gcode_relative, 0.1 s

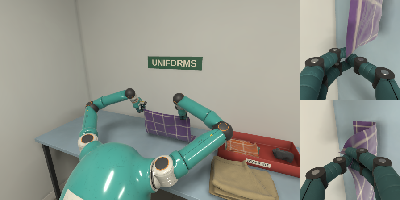R 604 -176 254, 66 -1 -75, -75 1 -66, 0, tips 0 -3 146, 12 1 146, -12 5 147. L 598 168 251, 66 0 -75, -75 0 -66, 0, tips 0 4 146, 12 -5 147, -12 -3 147. Base. Camera -442 -457 735, 84 45 -32, 46 -89 -3

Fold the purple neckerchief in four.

T1 G91 G1 X-10.6 Y-0.5 Z-10.8 A-0.5 B1.5 C0.0 S0.2
T2 G91 G1 X-10.5 Y-0.3 Z-9.8 A-0.5 B1.4 C0.1 S0.0
